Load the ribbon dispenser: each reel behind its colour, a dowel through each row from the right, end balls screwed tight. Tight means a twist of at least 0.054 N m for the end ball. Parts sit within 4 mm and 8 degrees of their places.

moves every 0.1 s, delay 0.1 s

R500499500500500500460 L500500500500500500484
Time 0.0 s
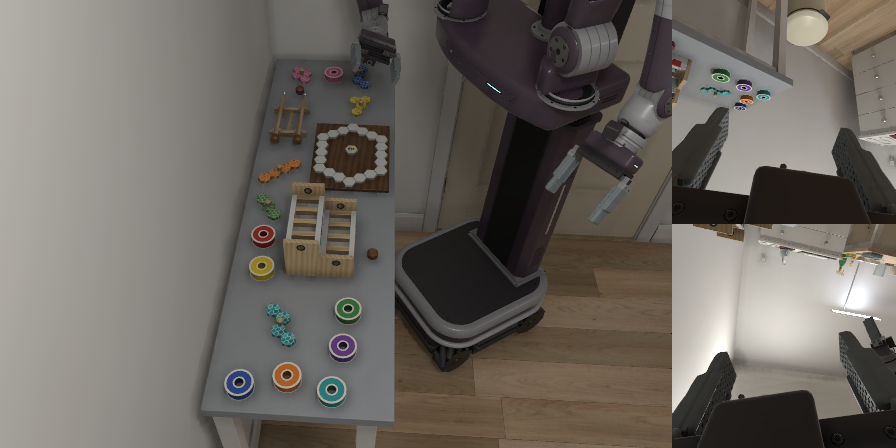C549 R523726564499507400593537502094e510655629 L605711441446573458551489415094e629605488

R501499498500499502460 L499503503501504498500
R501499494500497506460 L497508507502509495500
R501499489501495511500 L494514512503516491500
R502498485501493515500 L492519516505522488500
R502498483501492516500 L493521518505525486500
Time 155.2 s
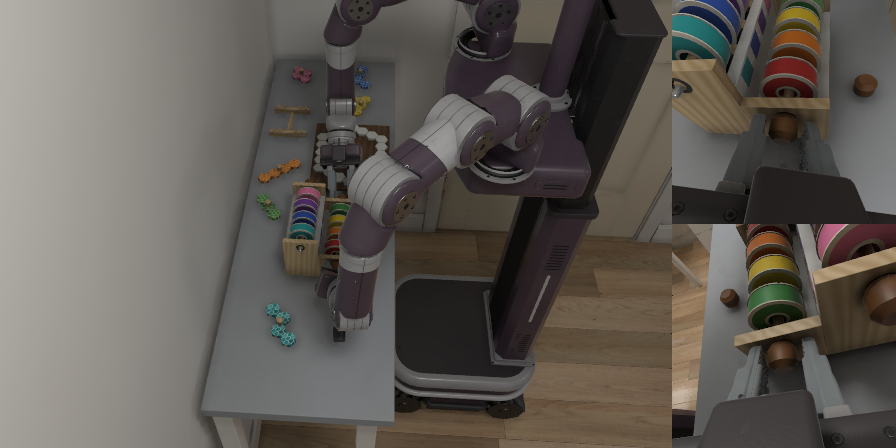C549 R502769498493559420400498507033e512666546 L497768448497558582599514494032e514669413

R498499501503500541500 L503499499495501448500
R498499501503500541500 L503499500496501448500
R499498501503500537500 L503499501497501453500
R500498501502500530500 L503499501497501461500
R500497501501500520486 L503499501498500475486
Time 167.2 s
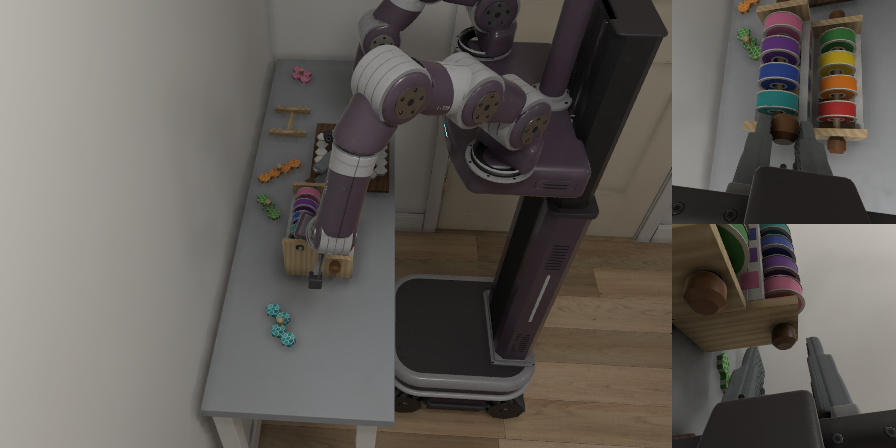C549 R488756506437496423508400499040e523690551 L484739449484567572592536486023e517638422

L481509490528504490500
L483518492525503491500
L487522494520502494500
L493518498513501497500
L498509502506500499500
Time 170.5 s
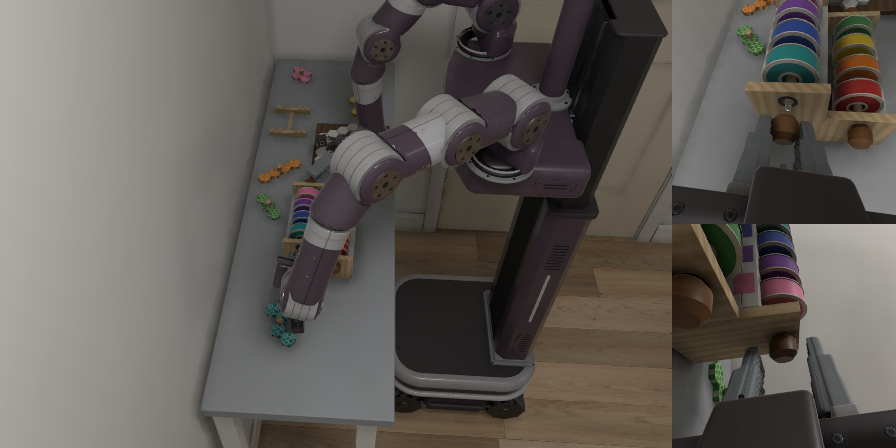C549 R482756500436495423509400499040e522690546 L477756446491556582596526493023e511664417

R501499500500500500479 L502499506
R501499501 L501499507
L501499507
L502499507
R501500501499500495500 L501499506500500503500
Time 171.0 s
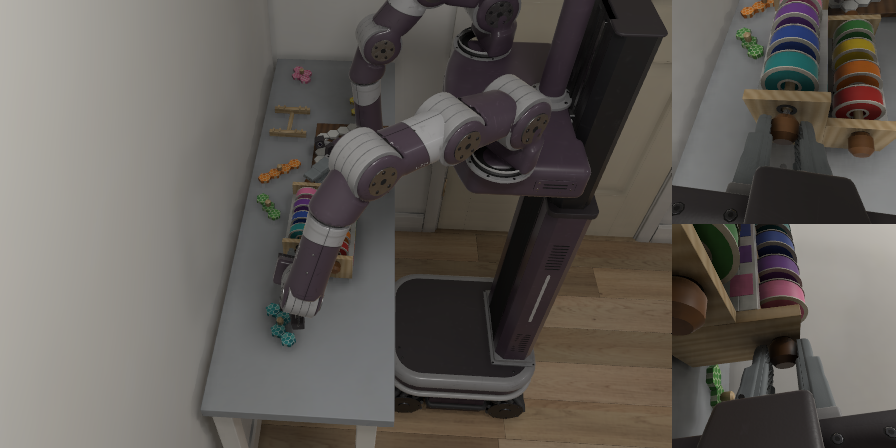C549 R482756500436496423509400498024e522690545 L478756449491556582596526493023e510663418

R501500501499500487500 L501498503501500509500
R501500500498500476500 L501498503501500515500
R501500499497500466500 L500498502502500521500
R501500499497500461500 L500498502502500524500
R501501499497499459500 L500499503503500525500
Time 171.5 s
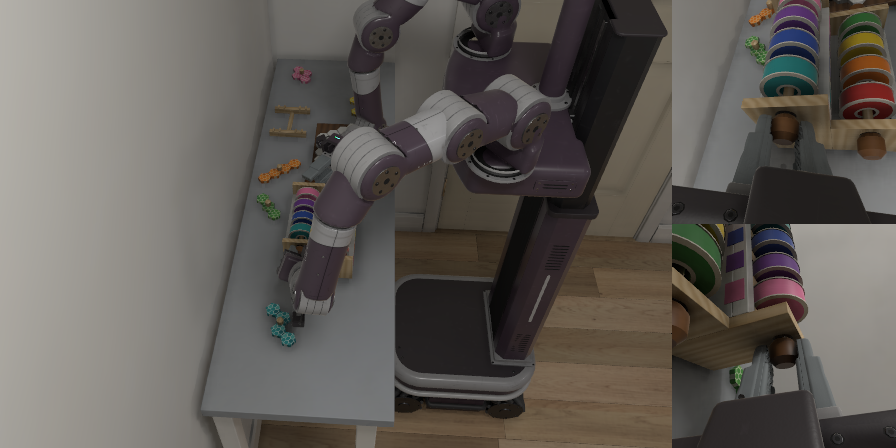C549 R482756500440522423463407502024e519675545 L477756450476550583585552493023e513663415

R501501499496499458500 L500499503503500525500
R502500499496500458500 L500498503503500525500
R502500498497500458500 L501498503502500525500
R502500498497500459500 L501498503502499525500
R502499498496499458500 L501498504503500526500
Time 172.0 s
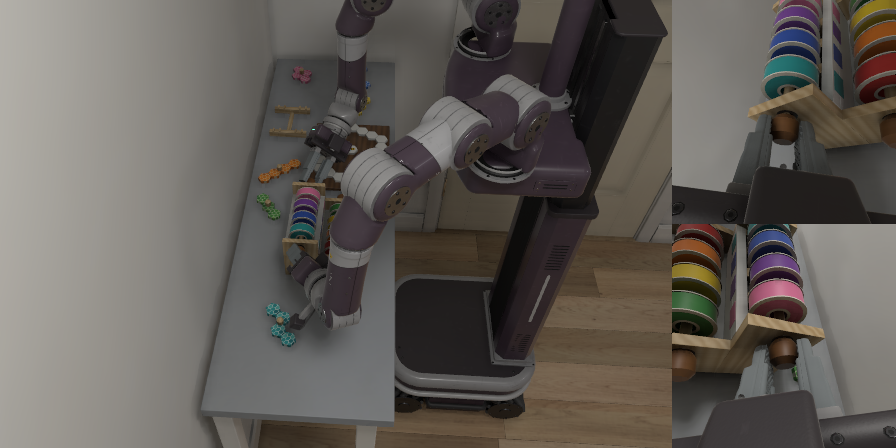C549 R483757500466552422413451506024e515659548 L477755449459534584557582495023e516671410

R503499498496500458500 L501498504503500526500
R503499498497500458500 L501498504503500525500
R503499499497500458500 L501498504502500525500
R503499499496499459500 L502498504502500525500
R503498499496500459500 L502498504502500525500
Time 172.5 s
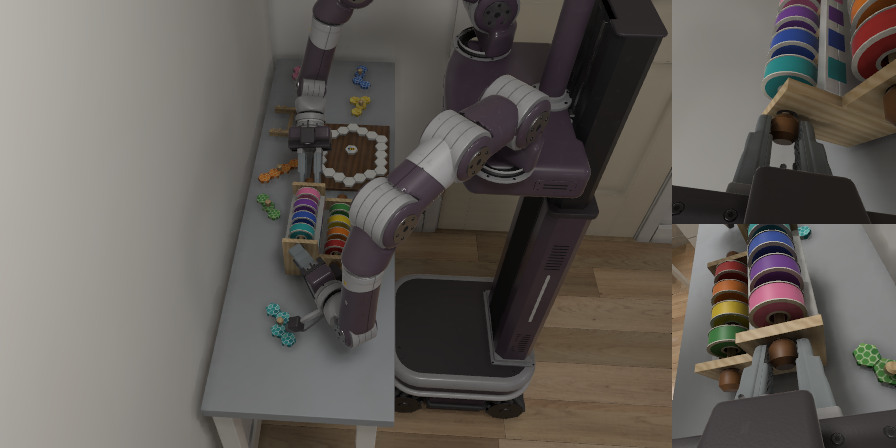C549 R483757500508558419403524507024e506662550 L477755449448509585515599499023e519684409

R504498499497500462500 L502498504502501523500
R503498499497500470500 L501499504502501519500
R503499499497501480500 L501499504501500513500
R502499499498501491500 L502499503
hold
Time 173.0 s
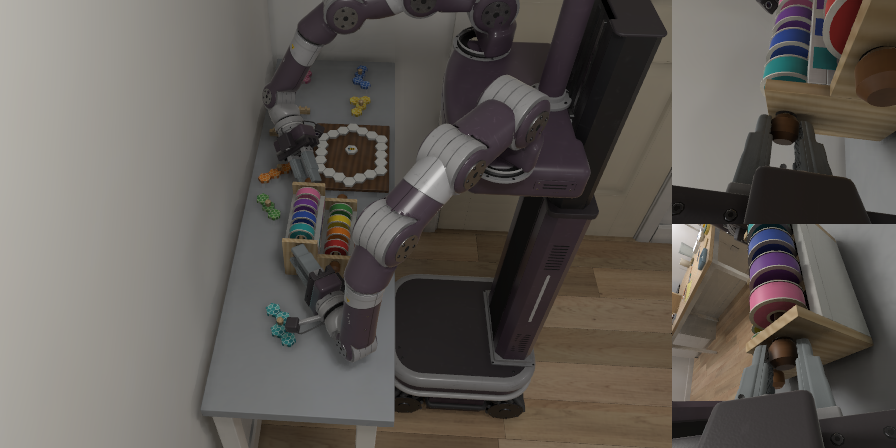C549 R484757501535542417429570506024e503676551 L477754450449490585483599501023e520694410

hold
hold
R501499498500500500514 L501499503500501500515
R502499499500500500509 L501499503500501500510
R502499500
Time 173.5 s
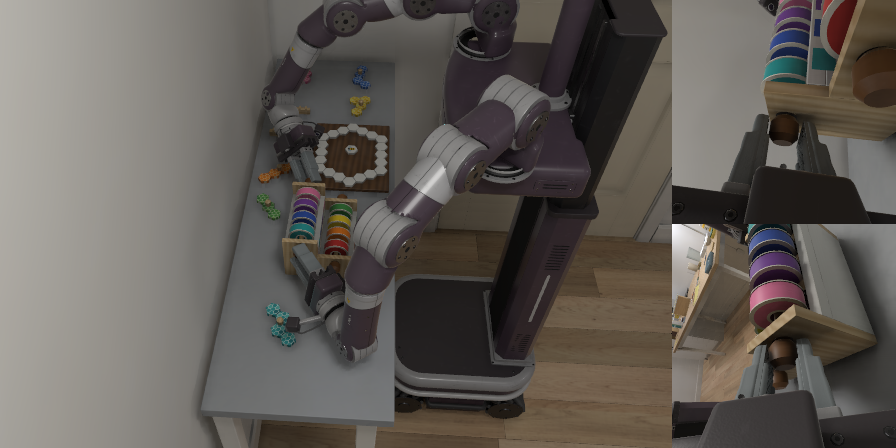C549 R484757500536543417429570506037e503676551 L477754450449490585483599502038e520694410

hold
R500499501500500506500 L501499501499500494500
R500499501501500518500 L501500500498500483500
R500500501502500531500 L501500500497500470500
R499499500503501543500 L502500500496500457500
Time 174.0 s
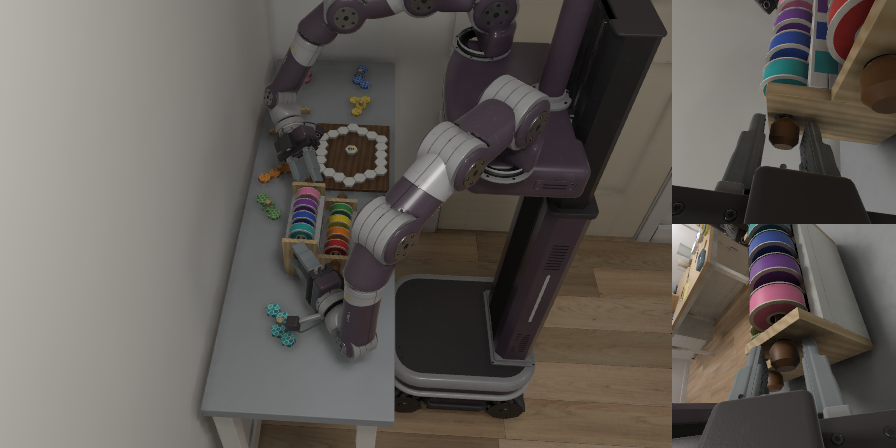C549 R484757500528548417418557506033e505668551 L477755450448500585500600500033e519686409

R498499501503501550500 L502501500496501450500
R498499502505500554500 L502501500495501447500
R499500502505500553500 L502501500495501447500
R498499502505500553500 L502500499495501447500
R498499503505500554500 L503500499495501446500
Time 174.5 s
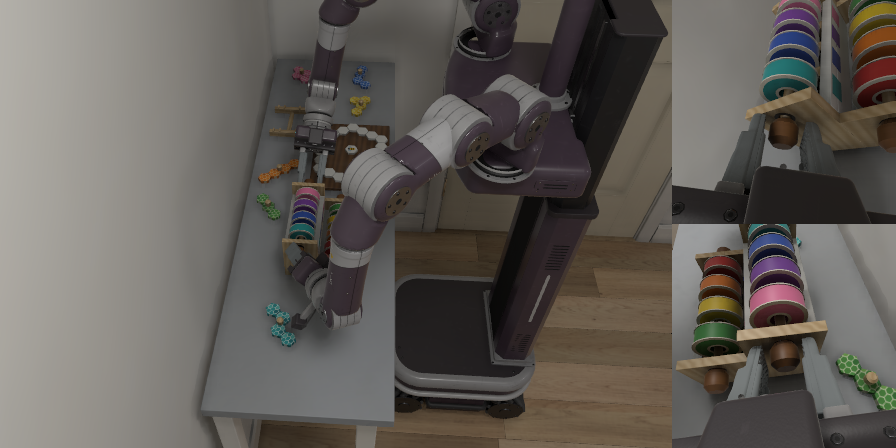C549 R483757500472554420408461506033e514659548 L478756450475548584584553494033e513664415

R498498502505500554500 L502500499494501447500
R498497502504501554500 L502500500494501446500
R499497502503501554500 L503500500495501447500
R501497502503501549500 L503500500496501452500
R502496501502501539500 L503499500497501461500
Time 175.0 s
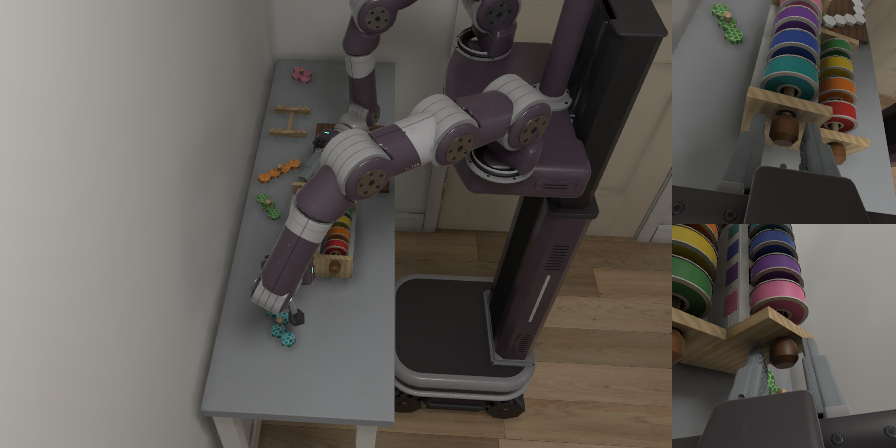C549 R482757500439519423469405500033e520679545 L478756449523556580595470493033e505675424

R502497501501500527486 L504499501498501474486
R502498501499500513500 L504499502499501488500
hold
hold
hold
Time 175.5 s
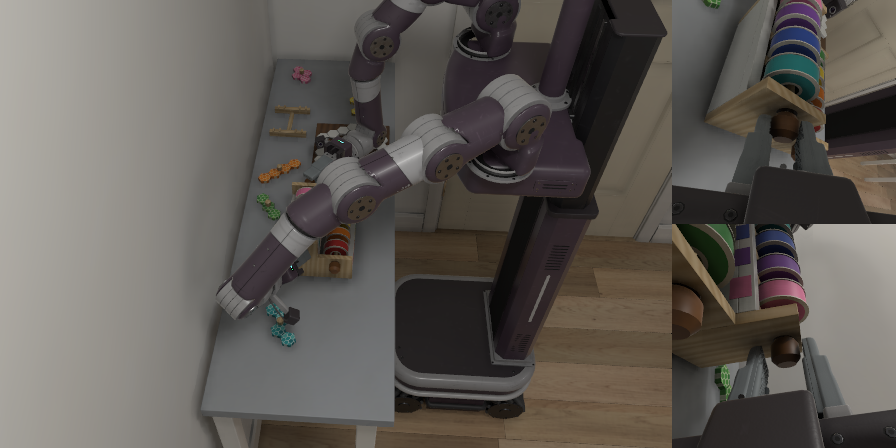C549 R482756500436500423501400499033e521688545 L479756449540548578581442494024e505687427

hold
hold
hold
R500499500500500494500 L501499501501500507500
R500499500499500483500 L501499501502500518500
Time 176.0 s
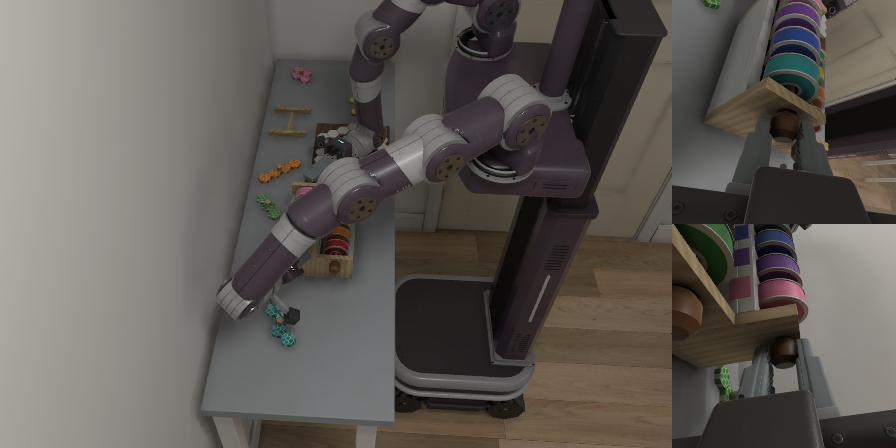C549 R482756500436502423498400500024e521687545 L479756449538549578583445493024e505685426

R500500500498500469500 L500500501503500531500
R501501500496500457500 L500500502503500543500
R502501499496500449500 L499499502503500550500
R502501499496500447500 L499498502503501552500
R503501499496499447500 L499498503504501553500
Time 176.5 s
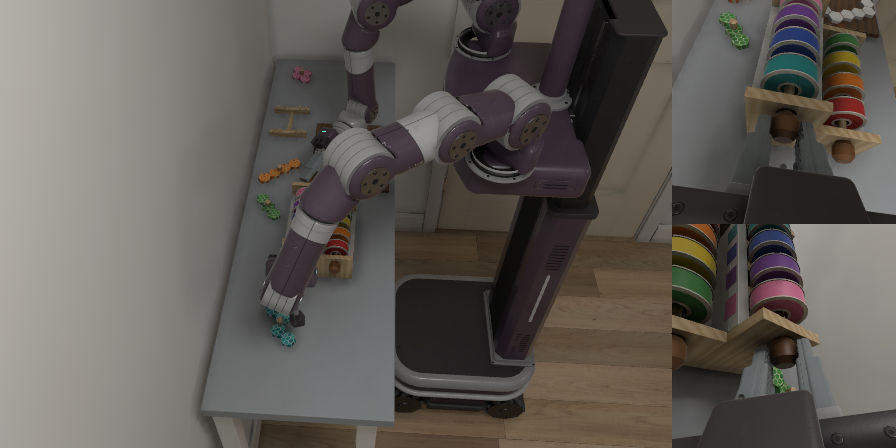C549 R483757500453542422429430505024e517664547 L478756449495557582598519493024e510664419

R503500498495499447500 L499498503504500553500
R503500498496500447500 L499497503505500553500
R503499498496500447500e489496500 L500496504505500553500e509533480
R503498498496500446500e479517505 L500497504505500554500
R503499499496500447500 L500497504505500553500
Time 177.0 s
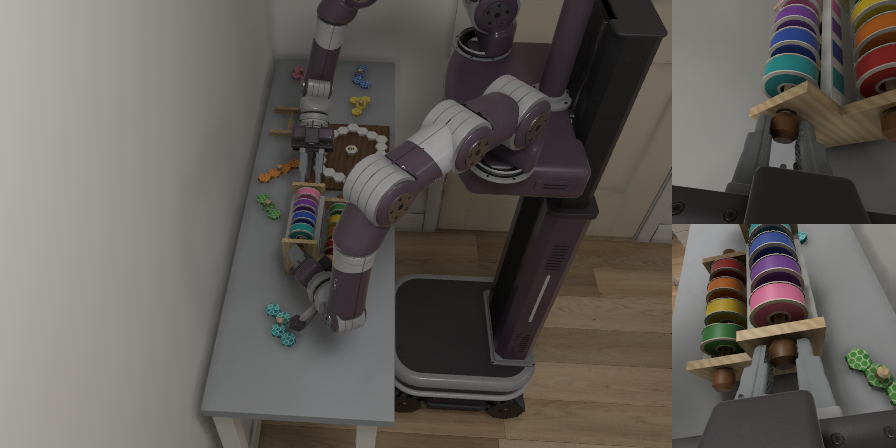C549 R484757500511557419404528507024e508660550 L477755449451519585532595497024e517675409

R503499500496500452500 L501497504504500548500
R503498500496500461500 L502497504504500540500
R504498500497500474514 L502497503503500527514
R503499499498500488509 L502498503502500513509
hold
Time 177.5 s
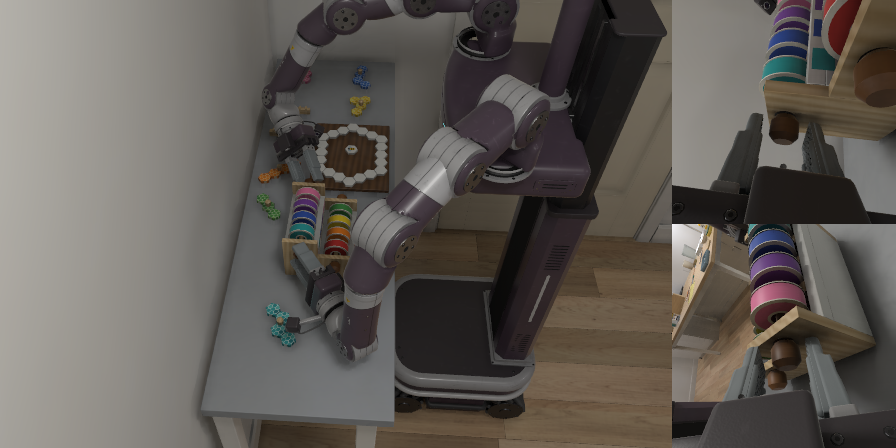C549 R484757500536543417429570505032e503676551 L477755450448490585483599501033e519694410

hold
R501499501500501506500 L500498500499501494500
R500500501501501518500 L500499500498501483500
R499500501502500532500 L501500501498500469500
R499500501503500544500 L502501501497500456500
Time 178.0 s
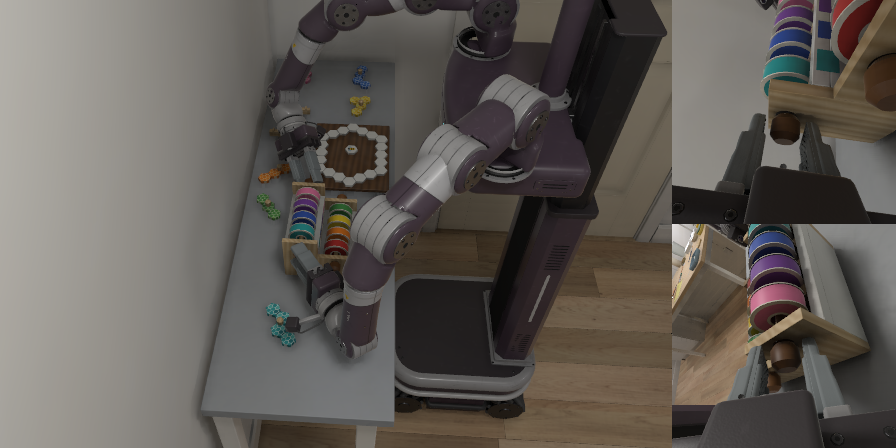C549 R484757500524550417414551506033e505668551 L477755450448504585507600500033e518686408

R499499501504500550500 L502501501496501450500
R499499502505500553500 L502500500495501447500
R499500502505500553500 L502501500495501447500
R498499503505500553500 L502501500495501447500
R498499503505500553500 L502500500495501447500
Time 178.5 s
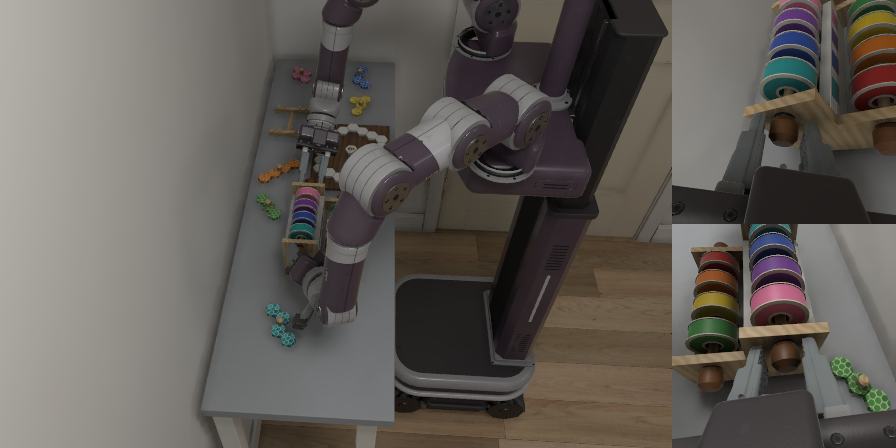C549 R483757500472554421408461506033e514658548 L478756450475549584585553495033e513664414

R498498502504500554500 L502500499494502447500
R498497502504501554500 L503500499495502447500
R498496501503501555500 L503500500495501446500
R500496501503501549500 L503499500495501452500
R502497501502500540500e504546498 L503499501496501461500e495533510
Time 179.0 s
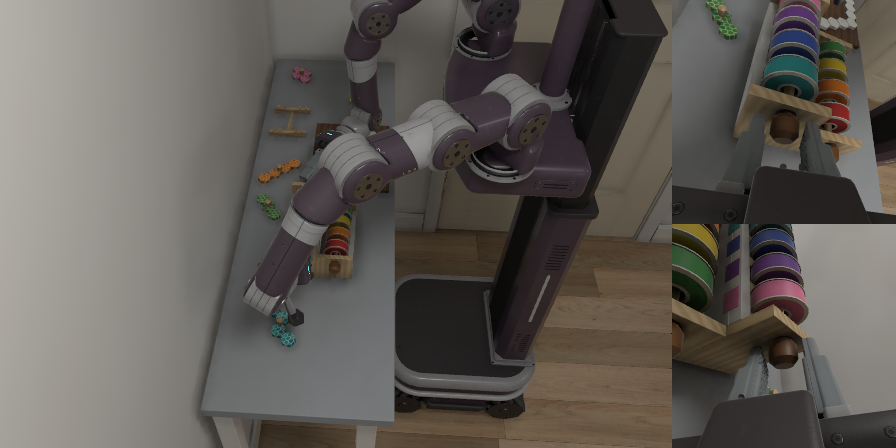C549 R482756500437511423484401499033e520679545 L478756449531553579590457493033e505675424

R502497501501500526486e501532500 L503499501498501474486e498520507
R499497501499500513500 L500499501500501488500
Re495506499 L498499499501501496500
hold
R499499501499500494500 L501499500501500506500
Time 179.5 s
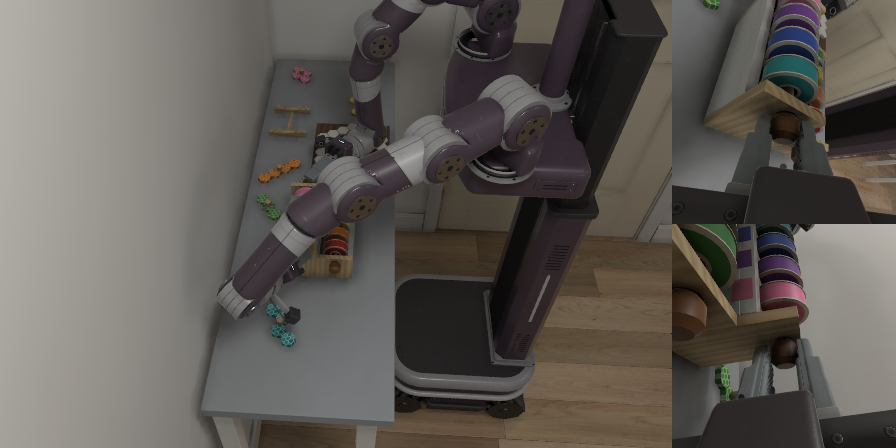C549 R483756500436501423501400498024e520687545 L479756450540548578581442494024e505686427

R499499500498500483500 L500499500502500518500
R499500500497500469500 L499499501503500532500
R500501500496500456500 L499499501503501544500
R500502499495500449500 L499498501503501551500
R501503499495500447500 L499498502504500552500
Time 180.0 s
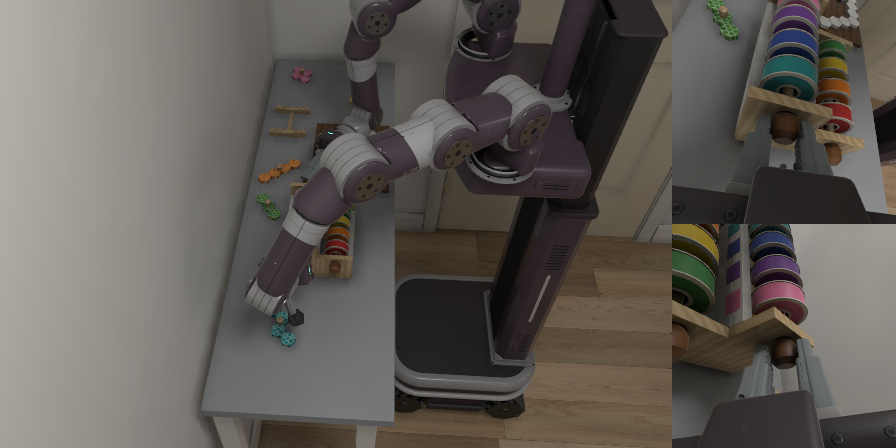C549 R482756500446533422444417503024e517669546 L478756450506558581600500492024e508666421

R503503499496500446500 L499497502504500552500
R504503498496500446500 L499497502505500553500
R505503498496500446500 L500496503505500553500
R505502498496500446500 L500496503505500554500
R505501498496500446500 L500496503505500554500
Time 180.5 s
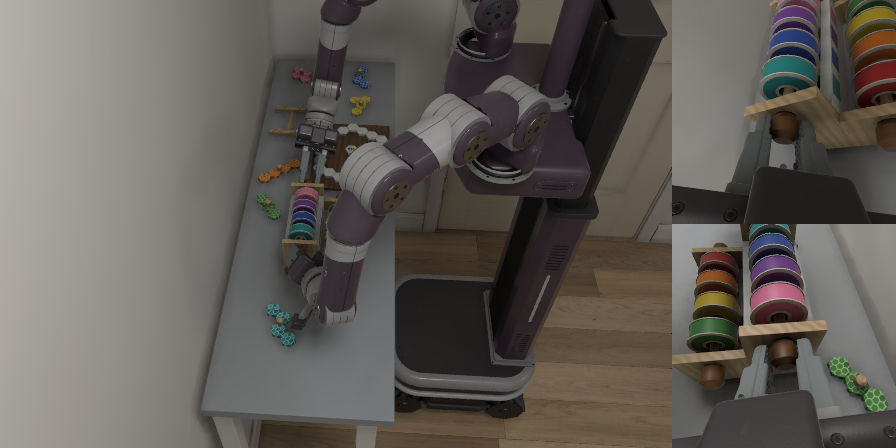C549 R483757500495558419400499506024e509658550 L477755449458534584557582495024e516670411

R505500499497500447500 L501496503505501553500
R505500500497500452500 L502496504505500548500
R504500500498500461500 L502497504504500539500
R504500500498500474500 L503498503503500526500
R503500500499500488500 L503498503502500512500
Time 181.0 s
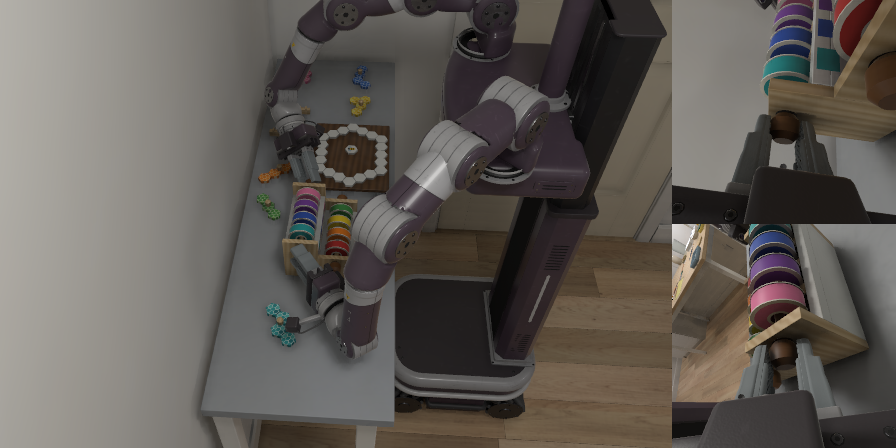C549 R484757500534544417427568505024e503675551 L476754449448492585486599501024e520693410

R503500500
R503500500500500499500
hold
R503500500500500499514 L502499503500501500514
R503500500500500500509 L502499503500501500509
hold
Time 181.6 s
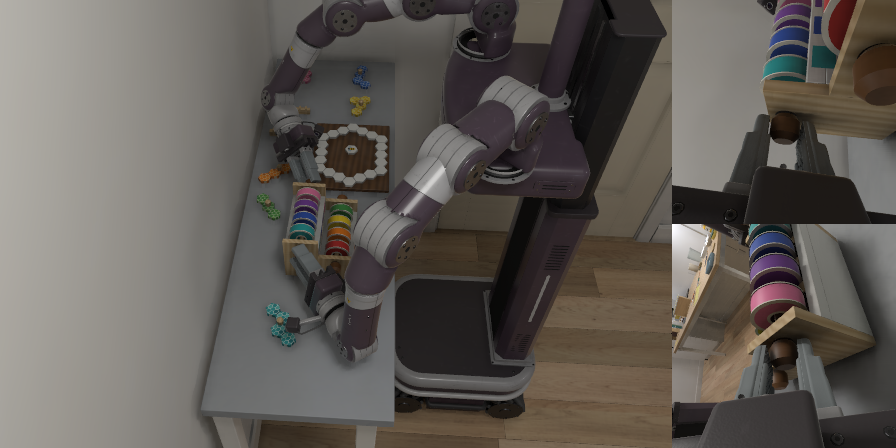C549 R484757500535542416429571505038e503676551 L477754450448490585483599501038e520694410

hold
R500499501501500506500 L501499501500501494500
R500500501501500517500 L501499501499501483500
R500500501502500531500 L501500501498500469500
R499500501503500544500 L501501501496500457500
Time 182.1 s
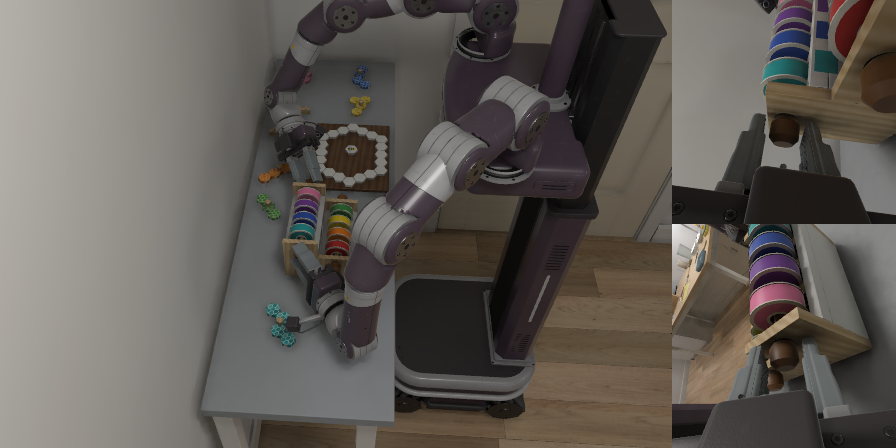C549 R484757500524550417414551506033e504668551 L477755450448504585507600500033e519686409

R498499501504500551500 L502501500495501450500
R499499502505500552500 L503501500495501448500
R498499503505500553500 L502501500495501446500
R498500503505500553500 L502500500495501447500
R498499502505501554500 L502500500495501447500
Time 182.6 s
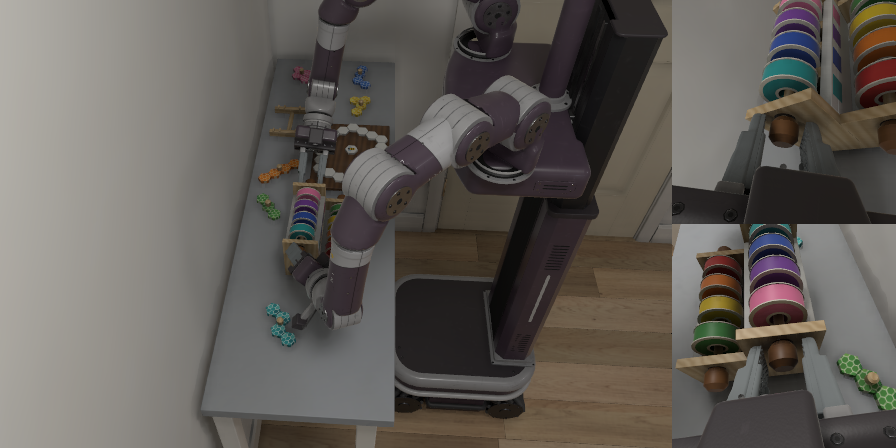C549 R483757500478556420405470506033e513658548 L478756450470546584579561495033e513664415

R498498502504501555500 L502500500495501446500
R498497502504501554500 L503500500495501446500
R498497501504500554500 L503500500495501447500
R500496501503500549500 L503500500495501452500
R501496502501500540500 L503499500496501461500
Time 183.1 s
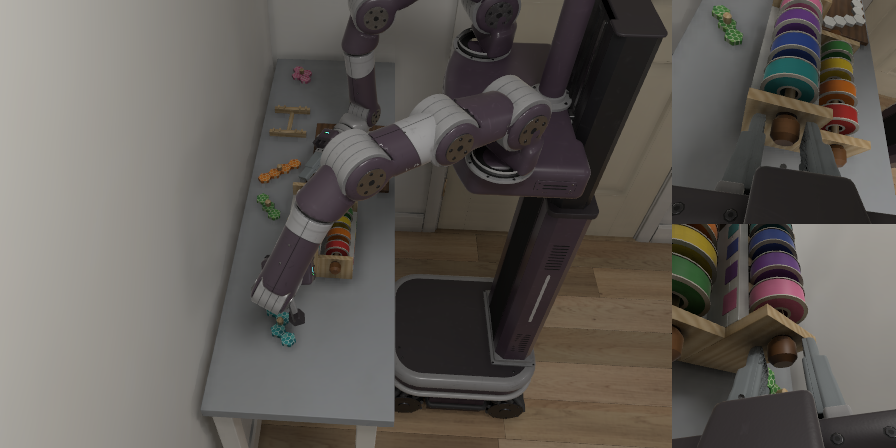C549 R482757500440520423470405500033e519679545 L478756450523556580595470493033e505675424

R502497501500500527486 L504499501498501474486
R502497501499501513500 L504499502500501488500
hold
hold
R501499500499499494500 L501499501501500507500
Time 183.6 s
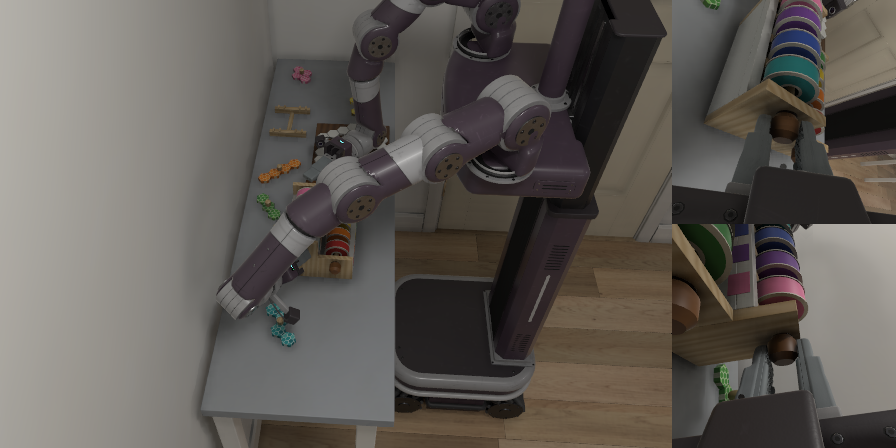C549 R482756500436500423501400499024e520687545 L479756449540548578581442494024e505686427

R501500500498499482500 L501499502501500518500
R501500500497500469500 L500500502503500531500
R501500499496500457500 L500500502504501543500
R502500499496500449500 L499499502504500551500
R502501498496499447500 L499498502503500552500
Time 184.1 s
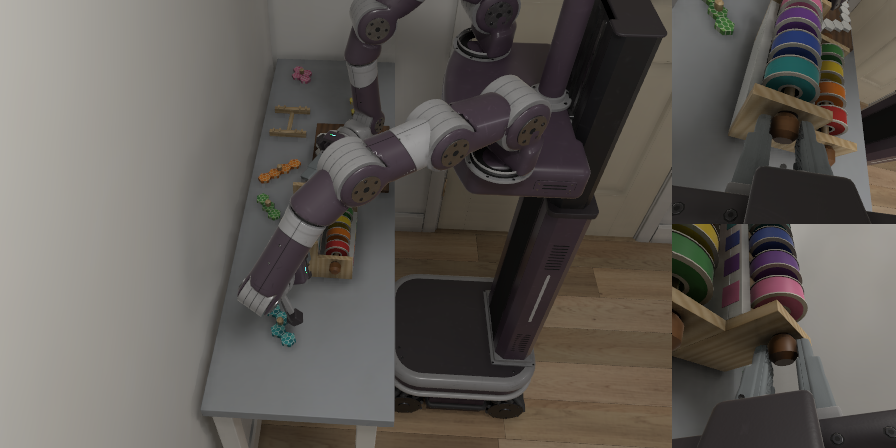C549 R482757500443528423452412503024e517669546 L478756450512558581599490492024e508666421

R502500498496499447500 L499498503503500552500
R503499498495500447500 L500498504504500553500
R502498498496500447500 L499497504505501553500
R502497498495500447500 L499497504505500554500
R501497498495500447500 L499497504505500554500
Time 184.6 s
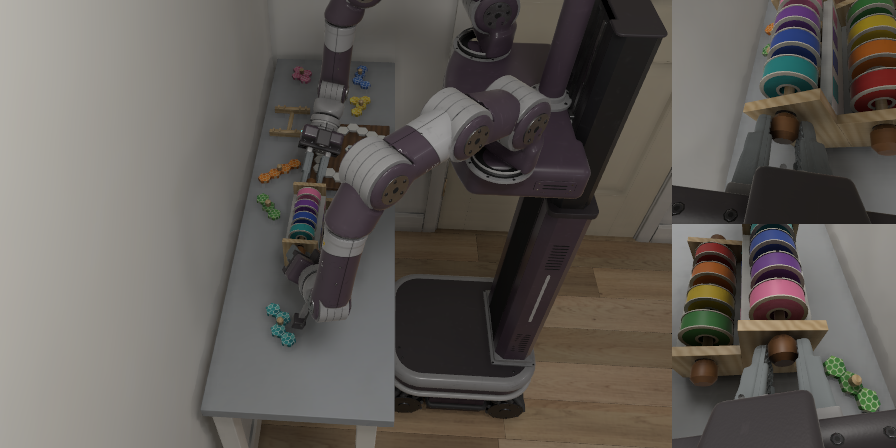C549 R484757500495559419400499506024e509658549 L477755449459535584558581495024e516670411

R502498499495500447500 L500496504505500554500
R503498500497500452500 L501496504505500548500
R503498500497500461500 L502497504505500539500
R502498500497501475515 L502497503503500527515
R502498499498501489509 L502498503502500513509
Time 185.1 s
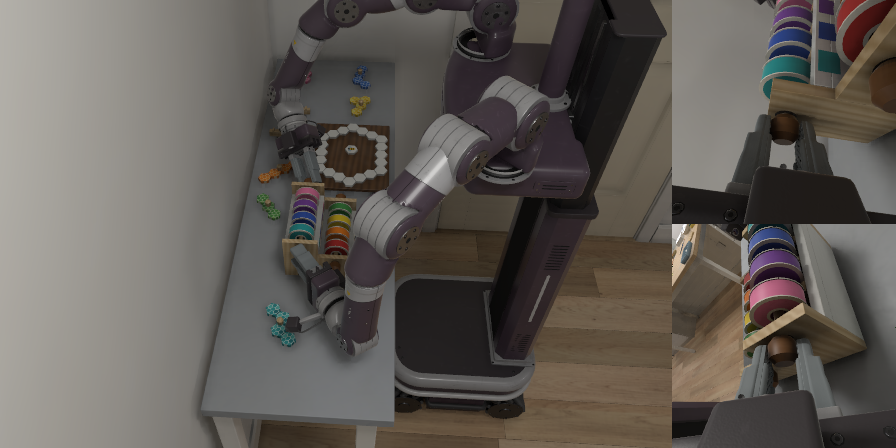C549 R484757500535544417427568506028e503675551 L477755450448493585486599500025e521693411

R502498499
hold
hold
hold
R500499501500500506500 L501499501499500494500
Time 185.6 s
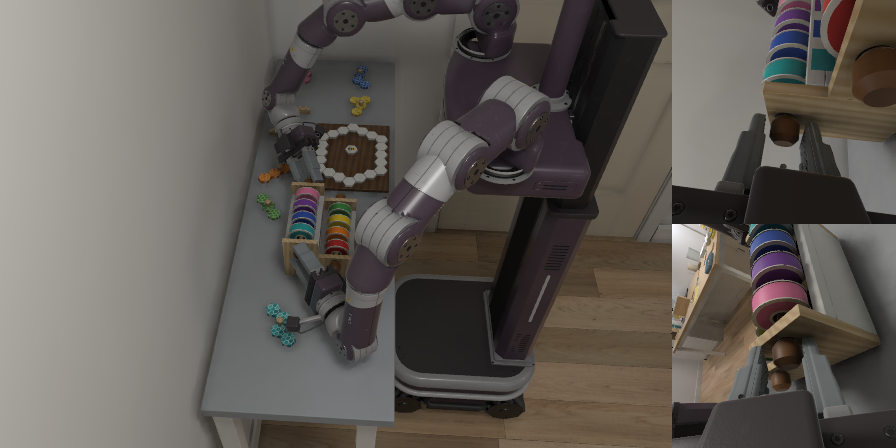C549 R484757500535542417429570506033e503676551 L477754450449490585483598501033e521695411

R500500501501500517500 L501499501499500482500e495479494
R500500501502500531500 L501499500498501469500
R499499501503500544500 L502501501496501457500
R498499501504501551500 L502501501495501450500
R499500502505500552500 L502500500495501448500
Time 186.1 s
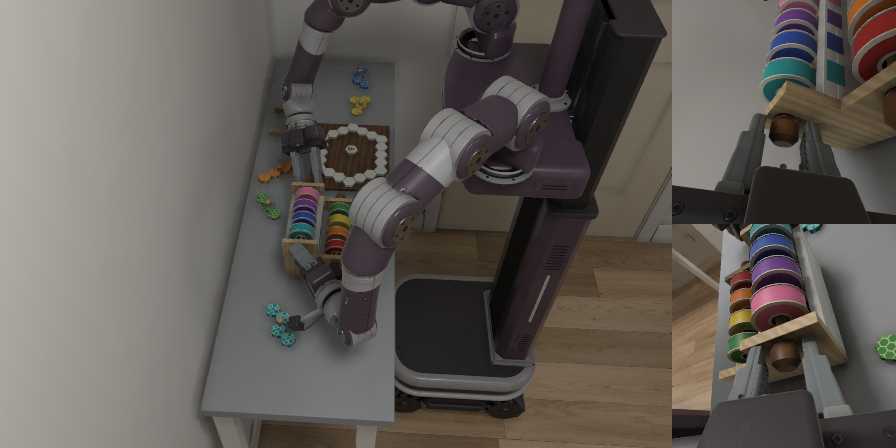C549 R483757500504557418402517507033e507660550 L477755450453524585542591497033e517675410

R499500502505500553500 L502500500495501447500
R499499502505500553500 L502501500495501447500
R498499503505501554500 L502501500495501446500
R498498502505501554500 L502500499494501447500
R498498502504500554500 L502500500494501447500
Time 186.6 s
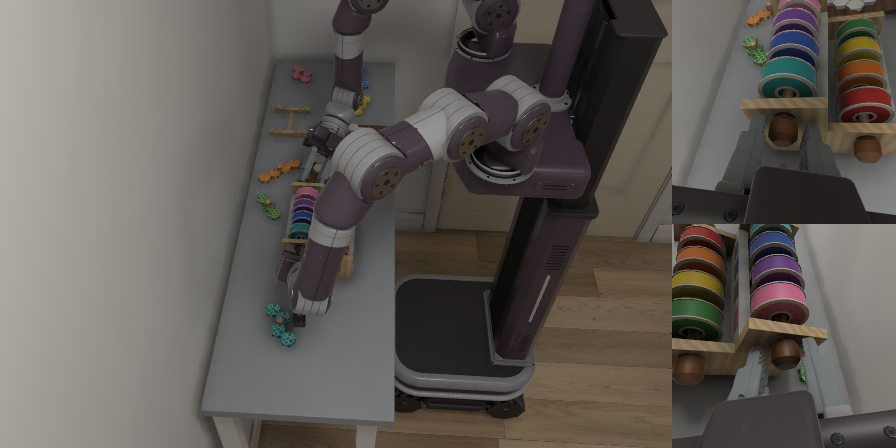C549 R482757500450538422437423503033e516664546 L478756450501558581599508493033e510663419

R499497501504500555500 L503499500495501446500
R500496501503501549500 L503499500496501452500
R501496501501501539500 L504499500496501461500
R502497501500500526486 L504499501498501474486
R502497501499500513500
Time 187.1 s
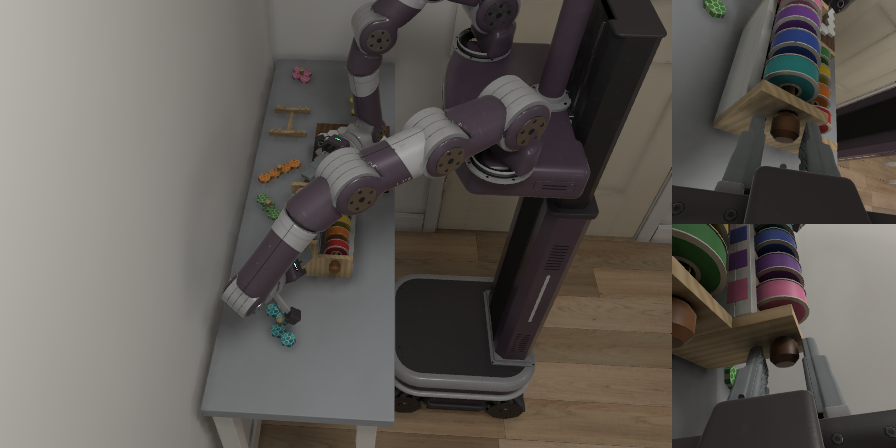C549 R482756500436501423500400499024e520686545 L479756449540548578582443494024e505684427

R502498501 L503499502500500497500
hold
R502499500499500494500 L502500502501501506500
R502500500498500483500 L501500502502501518500
R501500500497499469500 L500500502503500532500
